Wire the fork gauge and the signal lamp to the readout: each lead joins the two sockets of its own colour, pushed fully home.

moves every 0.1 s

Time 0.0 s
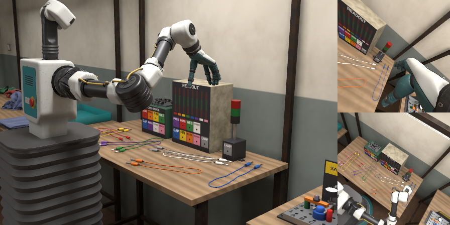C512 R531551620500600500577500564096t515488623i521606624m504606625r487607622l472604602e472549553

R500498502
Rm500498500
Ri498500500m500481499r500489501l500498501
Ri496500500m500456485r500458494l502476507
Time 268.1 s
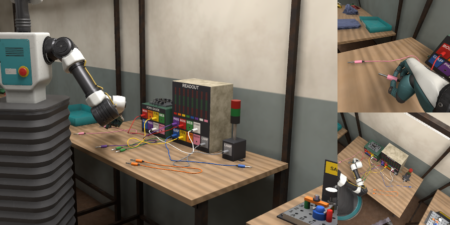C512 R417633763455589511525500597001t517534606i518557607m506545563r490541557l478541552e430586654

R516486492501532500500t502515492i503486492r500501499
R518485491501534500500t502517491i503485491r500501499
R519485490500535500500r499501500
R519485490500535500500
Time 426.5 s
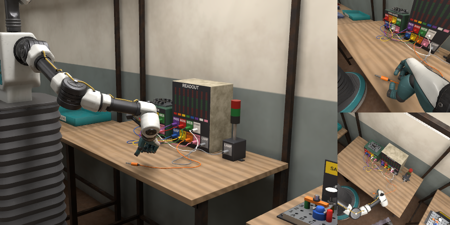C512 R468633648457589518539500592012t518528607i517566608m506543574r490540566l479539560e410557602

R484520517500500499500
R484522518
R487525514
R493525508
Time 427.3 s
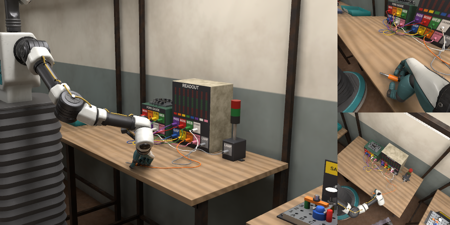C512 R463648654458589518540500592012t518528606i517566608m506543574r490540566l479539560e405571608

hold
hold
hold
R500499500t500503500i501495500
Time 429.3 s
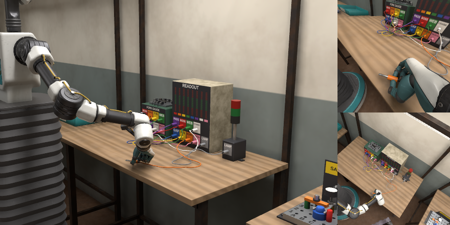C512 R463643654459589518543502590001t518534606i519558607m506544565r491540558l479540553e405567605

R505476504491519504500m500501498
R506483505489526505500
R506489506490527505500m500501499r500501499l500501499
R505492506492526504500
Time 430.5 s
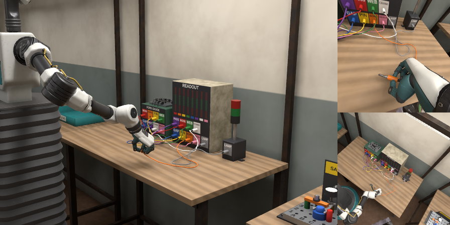C512 R471634659478593531598520509002t518534606i519557608m506545563r490543556l478542551e401552592

R506492506500533492500t501508496
R507491506502536490500
R507492507504536489500t501510495i502489494
R507493508505533489500t501511494i502488493
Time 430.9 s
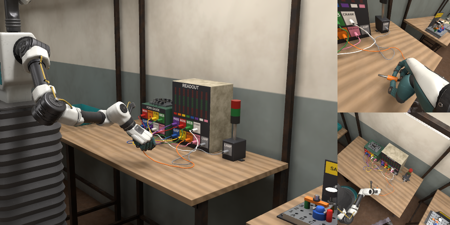C512 R474631661505593538594509466002t518534606i520557608m506545563r490543556l478542551e390571597

R506494507505528490500t501513493i501486492
R505496505503521491500t502515491i500485490
R504497504502515493500t502514492i500486491
R502498503501509496500t502512493i501488493
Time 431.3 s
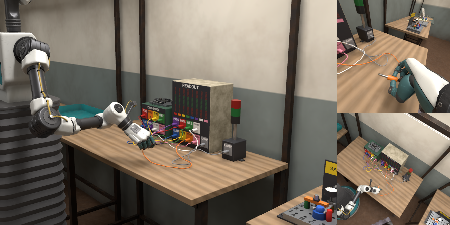C512 R477630663529588537578501438002t518534606i520556608m506545563r490543556l478542551e381587610

Rt502508496i501492496m500500499l500500499
Rt502507496
hold
hold
hold
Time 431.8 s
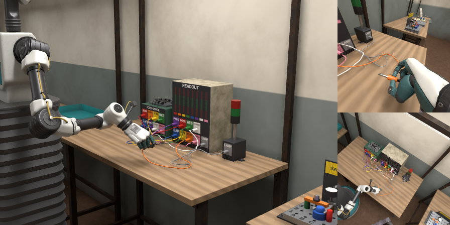C512 R478630663531588537576500436002t519534606i520557608m506545562r490544556l478542550e380588612

hold
R500499502
hold
R500499502
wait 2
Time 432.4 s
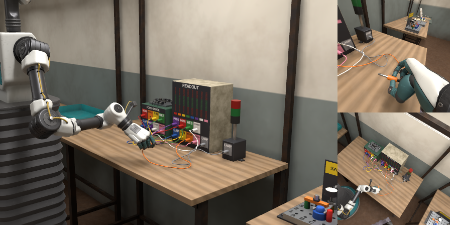C512 R478630664531588537576500436002t519534606i520557608m506545562r490544556l478542550e380589612

B500500501
B500504508
B501511521
B501518536
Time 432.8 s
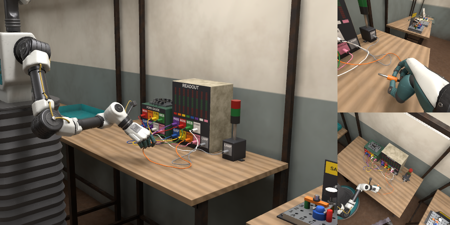C512 R477630671529588538579500439002t519534606i520557608m506545562r490544556l478542550e381589615

B501524550
B500530561
B501534569
B501536573
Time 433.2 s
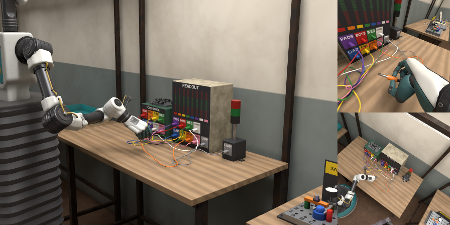C512 R469629710522588543589500454002t519534606i520557608m506545562r490544556l478542550e385589635

B500535573
B500534570
B500531564
B500526554
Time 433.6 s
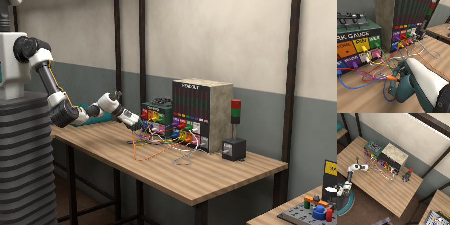C512 R454630748513588546596500473002t519534606i520557608m506545562r490544556l478542550e386589658

B500520542
B501513528
R501499499501500500500 B501506512
hold
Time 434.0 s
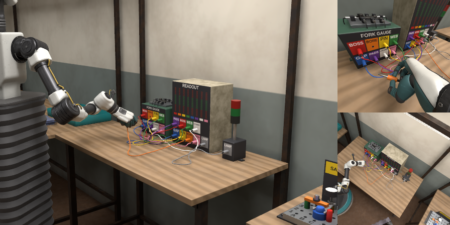C512 R447630761510588547598500480002t519534606i520557608m506545562r490544556l478542550e386588668

R500499500
hold
hold
hold
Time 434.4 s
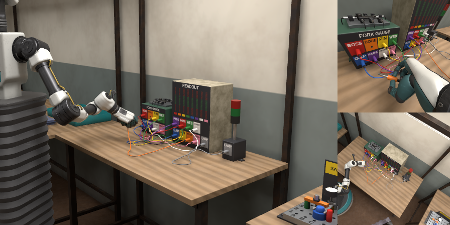C512 R447630760510587548598500480002t519534606i520557608m506545562r490544556l478542550e385589668

hold
hold
hold
R502496503500507500500
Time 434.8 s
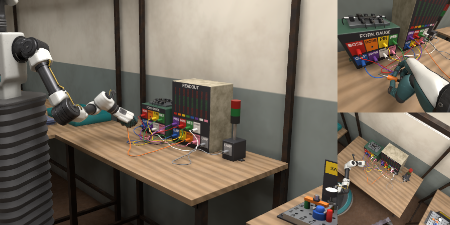C512 R447630760510587547598500479002t519534606i520557608m506545562r490544556l478542550e385589668

R504492506500516500500
R506489510500525500500t501508496i500491495m500500501l500500501
R509487513500531499500
R513488517500534499500t501510495i501490494
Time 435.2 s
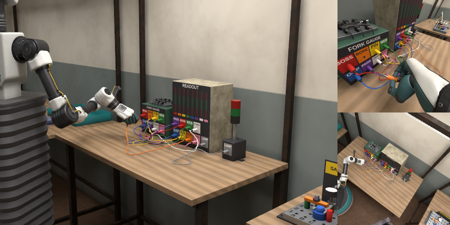C512 R451625764527587541583500444002t519534606i518556608m506545563r490544556l478542551e379597685

R517491520500533500500t501512494i502489493
R522498523499522500500t502514493i503487492l501500500
R525505523499511500500t501513493i502488493
R520506518t501508496i502493496m500500499
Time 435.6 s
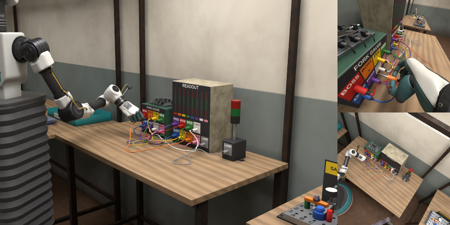C512 R461626773537587531565500424002t519534606i523556608m506545563r490544556l478542551e380597711

R513502512t501509495i500490494
R506499505t502511494i498489493
R502498502t502508496i500492495
hold
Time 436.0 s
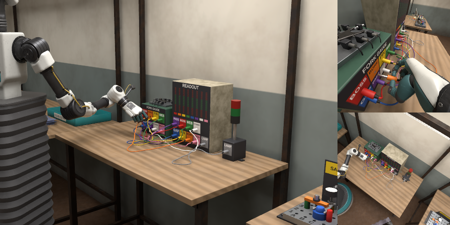C512 R464627775537587531565500424002t519534607i523556608m506545562r490544556l478542551e381596716

Rm500500501
Ri500492496
hold
hold
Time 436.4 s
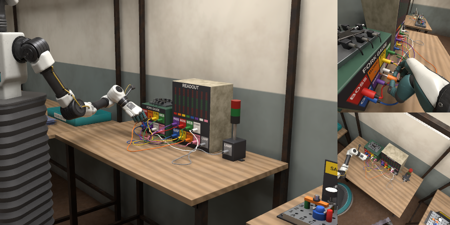C512 R464627775537587531565500424002t520534606i519557608m506545563r490544556l478542551e381596716

hold
hold
R498498498
hold
hold
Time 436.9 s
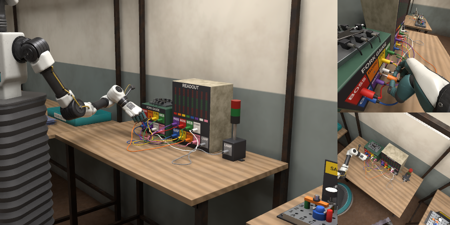C512 R464627775537587531565500424002t520534606i519557608m506545563r490544556l478542551e381596715

hold
R500498501
R501497503
R502497505
R502498505
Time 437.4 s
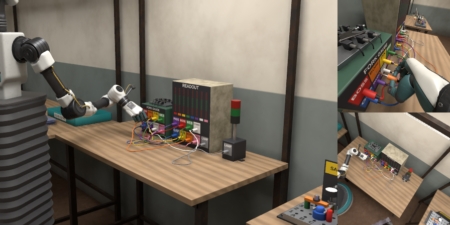C512 R465626776537587531565500424002t520534606i519557608m506545563r490544556l478542551e382595717

R502498504
R502497503
R500495502
R499494502t500508496i501491495
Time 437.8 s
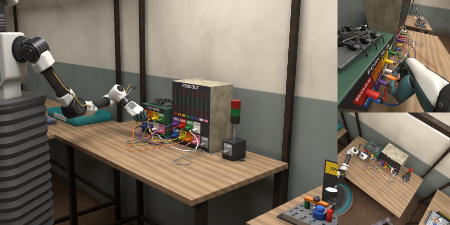C512 R466626777537587531565500424002t519534606i519557608m506545563r490544556l478542551e382595718

R499494503t500510495i501490494
R499494503t501512494i502488493
R499493503t501513493i503487492
R500494503t501515492i503485491
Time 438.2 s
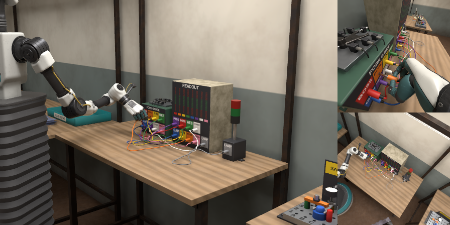C512 R465624778537587532565500424002t519534606i519556608m506545563r490544556l478542551e382594719

R503497502t501513493i503487492
R504498501t501509496i502491495m500500499l500500499
Rt501507497i502492496
hold
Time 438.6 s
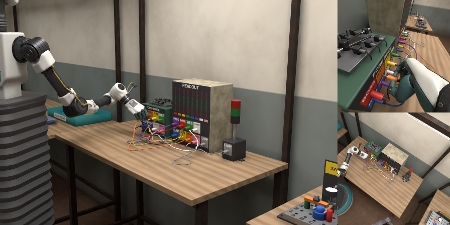C512 R467624779537587531565500424002t519534606i519557608m506545562r490544556l478542550e383594720

hold
R499498500t500510495i501490494m500500501l501500501
R500498502501501499500t501513493i502487492
R501498504
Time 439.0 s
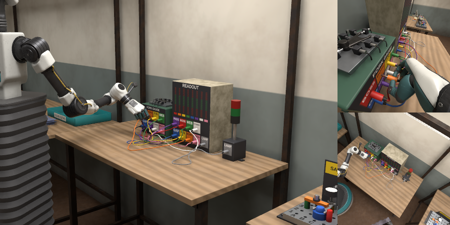C512 R467624779538587532564500423002t518534606i518556608m506545563r490544556l478542551e383594720

R502498505501502498500t502514493i503486492
R504497507502503497500t502516491i504485490
R506497509503504497500t502519489i504482488
R508497511503503497500t504521488i505480486
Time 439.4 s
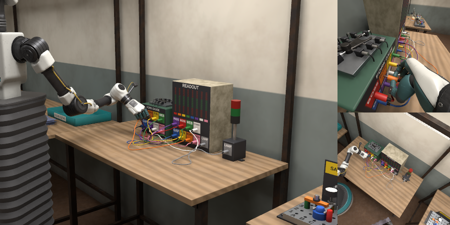C512 R469624781542585532561500421002t518534606i518556608m506545563r490544556l478542551e383593724

R508499511501502498500t504524485i506477483
R509498512501501498500t505526483i506475481
R511498513t505527481i506474479
R512498514
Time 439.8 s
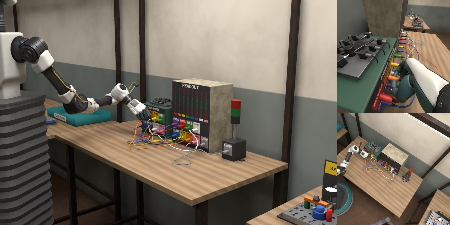C512 R471624783544584532559500419001t515535606i518557608m506545563r490544556l478542551e384591727

R509498512501500500500
R508498510t507526483
R508498510
hold
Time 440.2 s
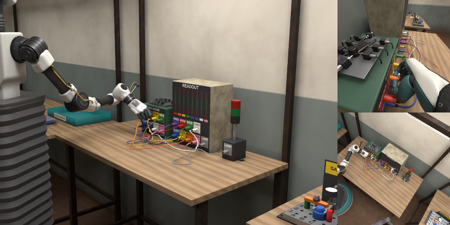C512 R472624784544584532558500419000t513537604i518558608m506545563r490544556l478542551e384589729

hold
R503498504t508524485i506473480l500500501
R499498500t507515493i504482488m500499503r500499502l500499502
R499499500t505501499i501498496m500499506r500498506l501498505
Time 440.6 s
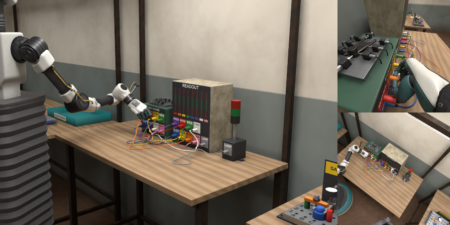C512 R472624784545583533559500419000t514536605i518558608m506545564r490543556l478542552e384590728

R499498501t504492501i499507499m500498508l501498505
Rt504491502i499509500m500499508l500499503
R499498501t502491503i499508501m500500506r500500503l500500502
Rt501493502i500503500m500502505l500500502
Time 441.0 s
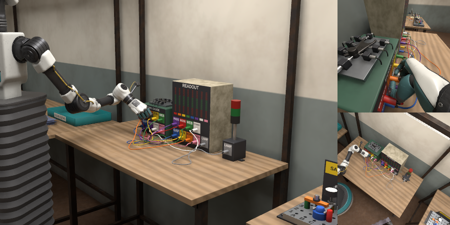C512 R472623784545583533559500419009t518530606i517567608m506542572r490542562l478540556e384591727

Ri500499500m500501504r500500502
R497499501t500494501r500500502l500500502
R493492498m499501503
R488484493t499495501r500499501
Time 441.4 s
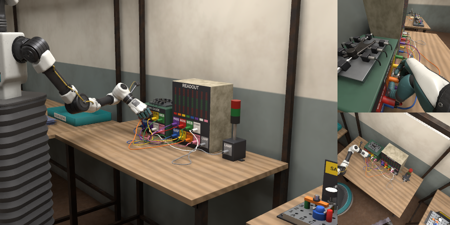C512 R472623783544583533559500419012t519528606i518566608m506543575r490542565l478539559e384591726

R481474486t498497501m500501500
R476469480t499502500m500500499r500499501
R471469475t500503499
R469471473t500503499
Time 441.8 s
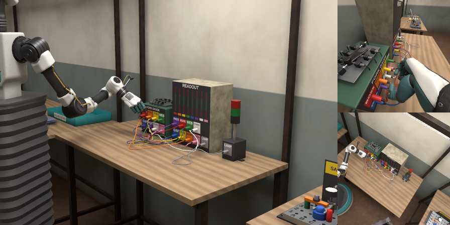C512 R462611776544583533559500419014t518526607i518566608m506544575r490540566l478540559e382595718

R469471474
R472472478
R477475482t500501500
R482480485
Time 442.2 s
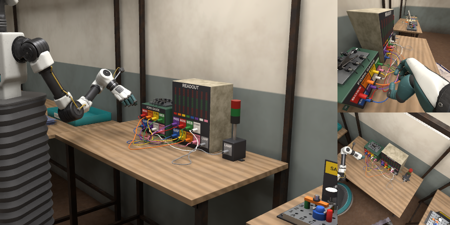C512 R451600766544583533559500419012t518527606i518566608m506544575r490540566l478540559e380597709

R487485489
R490489493
R494493497
hold
